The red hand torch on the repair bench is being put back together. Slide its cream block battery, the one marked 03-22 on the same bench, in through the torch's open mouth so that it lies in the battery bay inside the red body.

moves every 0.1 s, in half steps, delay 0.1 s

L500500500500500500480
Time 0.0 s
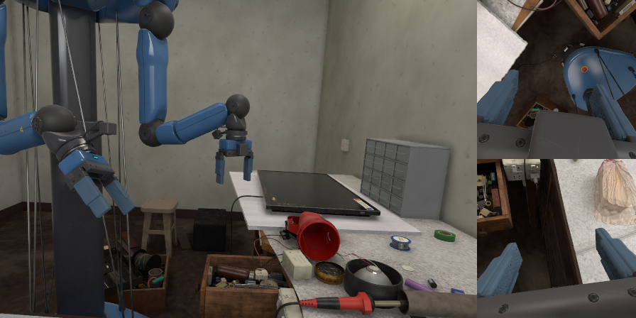C508 R444550388566570473491472405094e336518443 L500552476500600500419500442094e429519502

R500496500 L509500496
R502492499 L525502487501502497500
R506486498499500498500 L542506476501504497500
R509478496498500496500 L554508468504506498500
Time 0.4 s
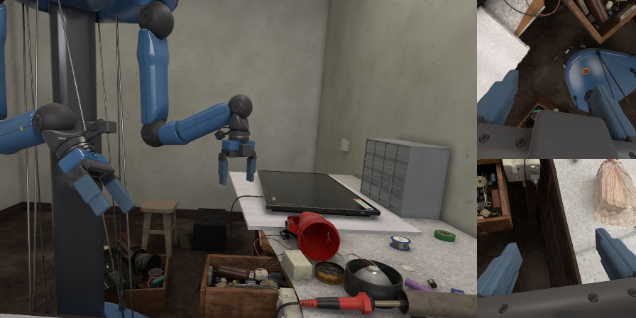C508 R444549388566570473490472405094e336518443 L503553474501600501418501443089e431519501

R511470495498500494500 L566506456507510501500
R513462495496500495500 L577504445508512503500
R512456493496498495500 L581496435509512505500
R512452493497498493500 L582488428510512504500
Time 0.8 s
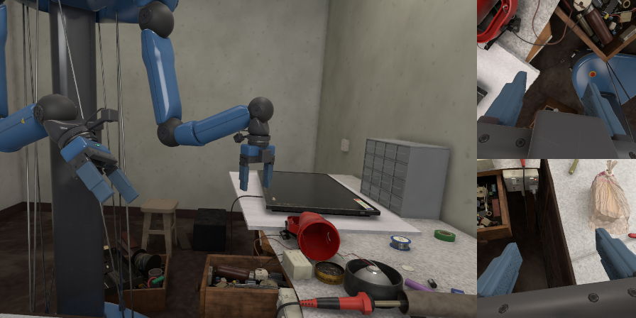C508 R446541387569567471490470405094e337518442 L518554464499600506414502449074e447517494

R512450493497500493500 L578478423510514504500
R513446495495500493500 L573468421510514504500
R511444495494500492500 L566458420510514504500
R511442495496500491500 L559452418510514504500
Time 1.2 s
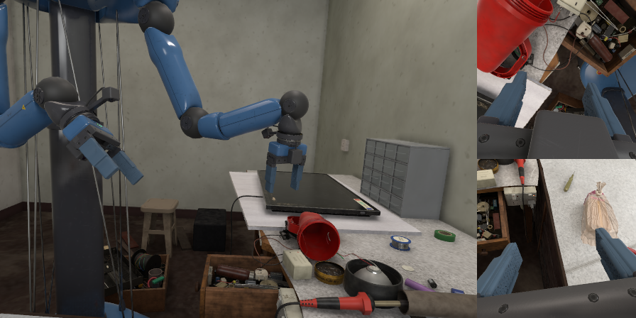C508 R449530386572562470489467406094e340519441 L535549446496599515409503458074e468507480

R509442496496498491500 L549442416510514504500
R507444497494498492500 L543434417510514502500
R505446496494500492500 L533428420510514502500
R504448498495500493500 L523420423512514503500
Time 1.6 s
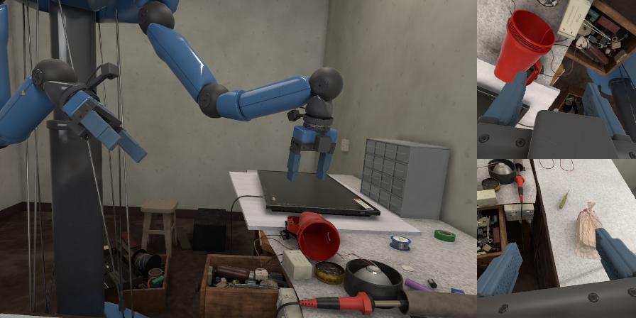C508 R451518385576556468487465407094e343519439 L546536428495597524405503469074e484491463

R502452499498500494500 L514416426512514503500
R502456499497500493500 L507416434510514502500
R500462500 L501424445507512501500
R501470502496500495500 L497436458507510501500
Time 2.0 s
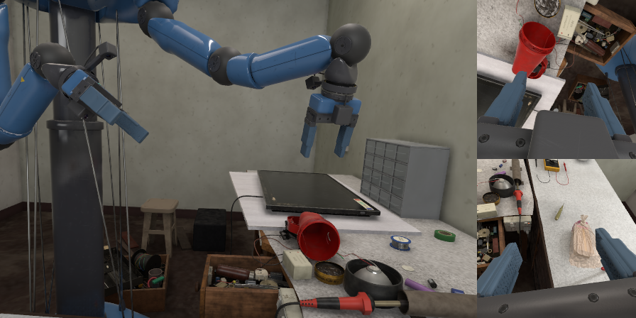C508 R452508384579551466485463408094e345519438 L549517412496594532402503479074e491469448

R501478502 L496452471506508499500
R500484500499498498500 L497466482
R500490500 L496482491500502500500
hold
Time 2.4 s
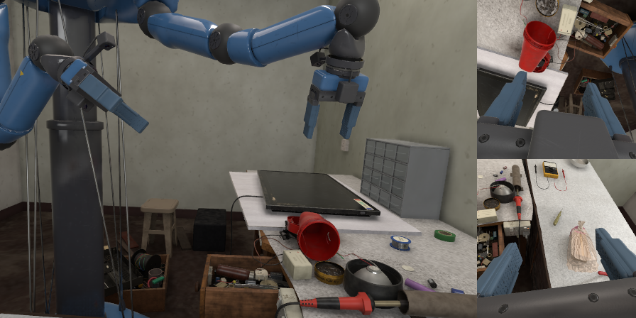C508 R452503384580549466485462409094e346518437 L548508407497593536401503484074e492456441

hold
hold
R500502500 L500502500
R498510501e498510501 L500510500e501502497
R498520501e498522501 L500520500e501516497
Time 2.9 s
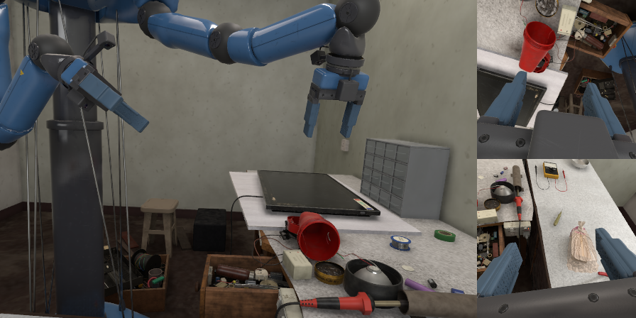C508 R452503384580549466485462409094e347518437 L548508406497593536401503484074e492456441

R500530500e500534500 L500530500e500530500
R500538500e498538501 L500538500e500536500
R500548500e494540502 L500546500e500538500
R500546500e494540502 L500546500e500538500
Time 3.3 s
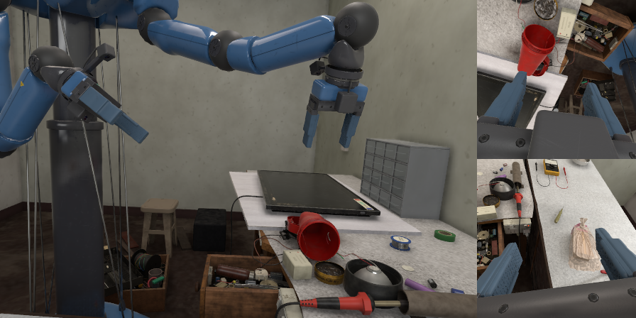C508 R452510385580549466485462409094e346525437 L548514406497593536401503484074e492461441

R500544500e496540502 L498542501e500538500
R500536500e498538501 L498536501e500536500
R498532501e500538500 L498534501e500534500
R498534501e498538501 L500536500e500534500
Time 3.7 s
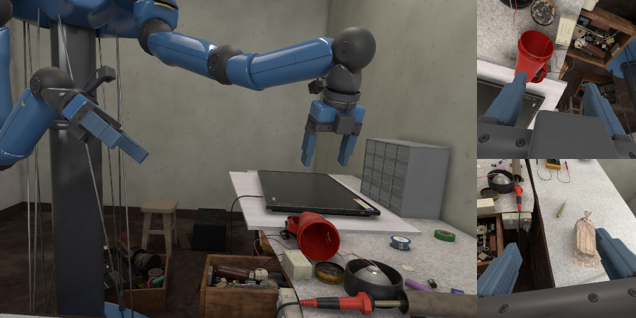C508 R452520384580549466485462409094e345533438 L548524406497593536401503484074e492470441

R500538500e498538501 L501536502e500536500
R500538500e500538500 L501534502e500536500
R500534500e500538500 L500534500e499536498
R500534500e500538500 L498536501e499534498
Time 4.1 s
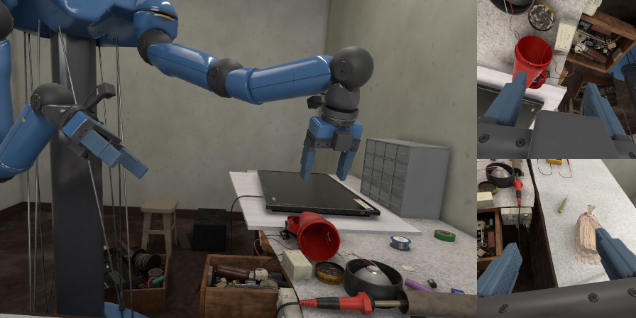C508 R452528384580549466485462409094e345541438 L548532406497593536401503484074e492478441

R500532500e502538499 L498532501e499534498
R500536500e500538500 L500536500e499536498
R500536500e498540501 L500536500e499536498
R500536500e500538500 L498534501e500536500
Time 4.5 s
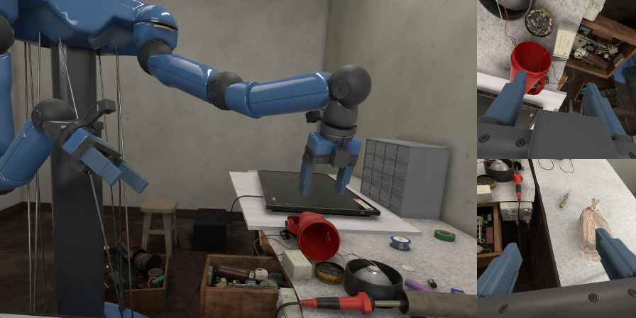C508 R452536384580549466485462409094e346549438 L548540406497593536401503484074e492486441

R498534501e500538500 L500534500e500534500
R498534501e500540500 L500536500e500536500
R500538500e498540501 L499538503e500538500
R500538500e498538501 L499538503e500536500
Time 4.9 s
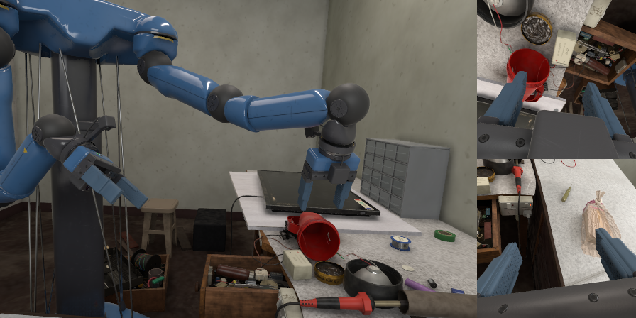C508 R451544384580549466485462409094e345557438 L548548406497593536401503484074e492494441

R501536502e500538500 L500534500e499534498
R501534502e500538500 L500534500500500500500e499534498
R500534500e500538500 L500534500e499536498
R500534500e500538500 L500534500e500536500
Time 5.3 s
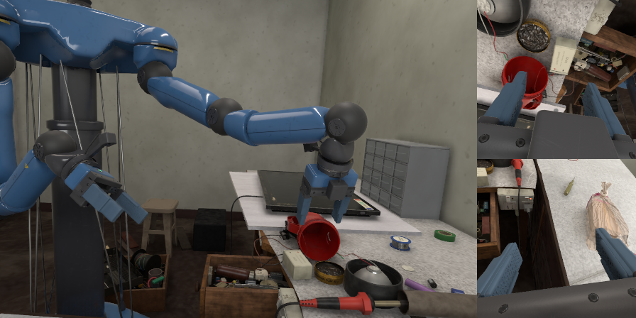C508 R452552385580549466485462409094e345565438 L548556406497593536401503484074e492502441

R500528500e504538498 L500528500e500538500
R500520500e506532498 L498520501e500532500
Re504518498 L500510500e500516500
L500502500
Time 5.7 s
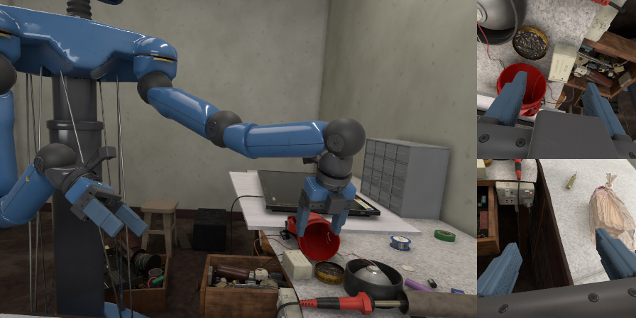C508 R452558384580549466485462409094e346573437 L548563406497593536401503484074e492510441

hold
hold
hold
L494514507503500501483
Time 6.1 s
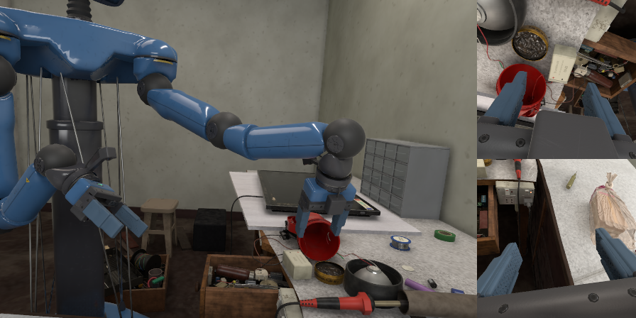C508 R452558384580549466485462409094e347574437 L548563406497593536401503484074e492510441

L488530514505500502500
L484544520506500504500
L483552522506500504500
L486554523506500504500
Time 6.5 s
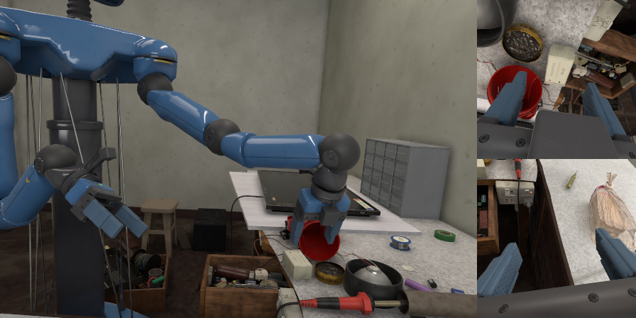C508 R452558384580549466485462409094e347574437 L545570410495592539401501484070e491515442

L491550524506500504500
L493542520
L496536517
L497530514
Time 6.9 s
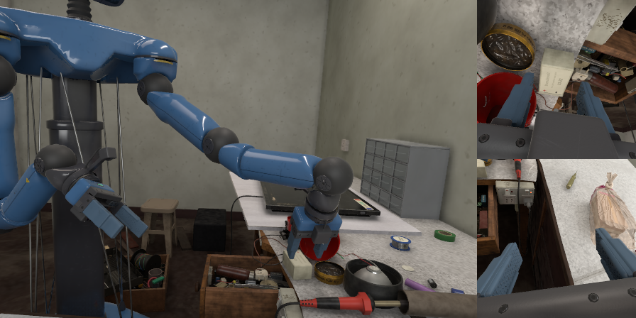C508 R452558384580549466485462409094e347574437 L543581414493590543401500484057e490520444

L498526512500500500493
L498522510
L497518508
L500510504
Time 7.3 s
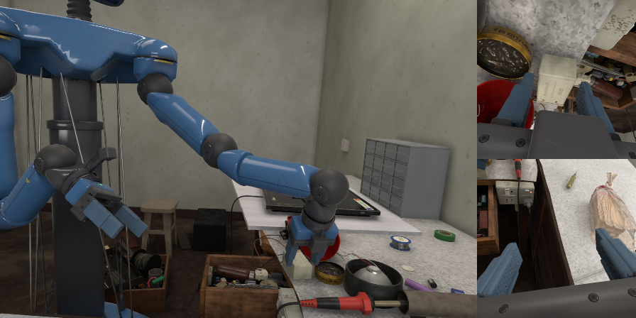C508 R452558384580549466485462409094e347574437 L543586417493590543401500484057e489524446

hold
hold
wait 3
L497504499497500499500
L497508499
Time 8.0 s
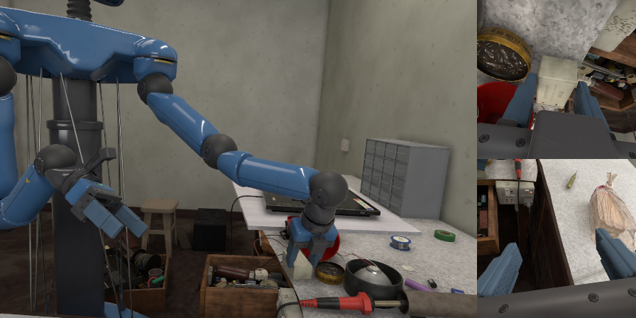C508 R452558384580549466485462409094e347574437 L543587417493590543401500484050e489525446

L498512501
L500510500500498500460
L502506499500498500460
L502504499500500500460
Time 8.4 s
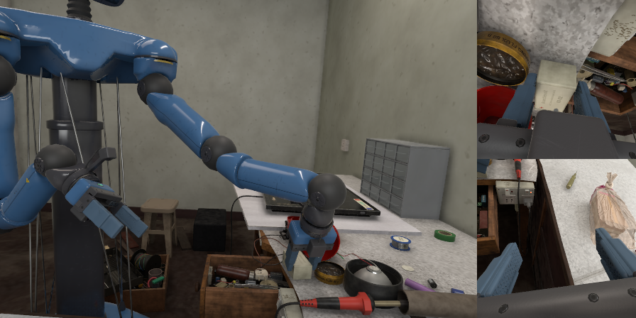C508 R452558384580549466485462409094e347574437 L543589417493591542401500484050e489526447

hold
L500502500500500500490
L500502500500500500490
L500502500500500500490
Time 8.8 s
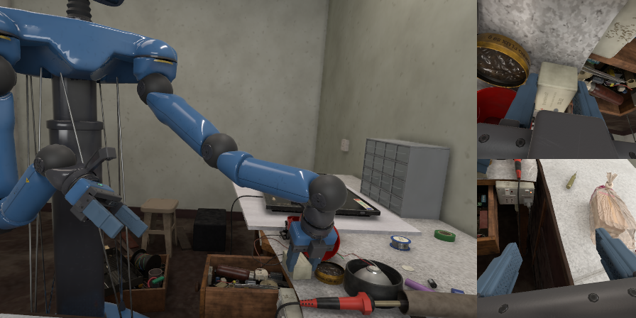C508 R452558384580549466485462409094e347574437 L543589417493591542401500484047e489524446

hold
R500500500
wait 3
L495494493
L491484484500502500500
L489472474500504500500
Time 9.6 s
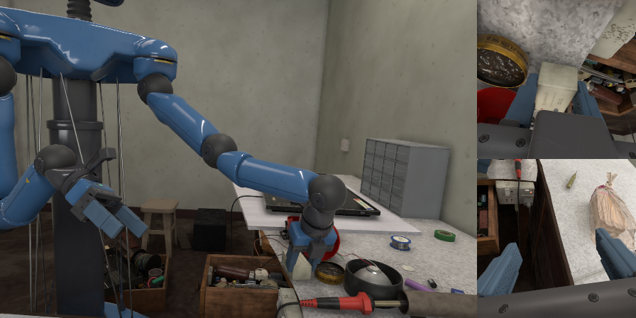C508 R452559384580549466485462409094e347574437 L542589416493591541401500484046e489525446

L488464468500508500500
L496468469500516500500
L504474474497524499500
L514480481497528499500
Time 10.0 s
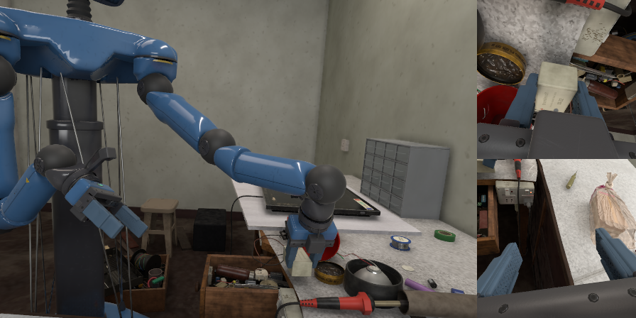C508 R452558384580549466485462409094e347574437 L541583409497591541400500493046e488521442

L521488487497528499500
L525488487496530500500
L524490490496530502500
L523490492498524501500
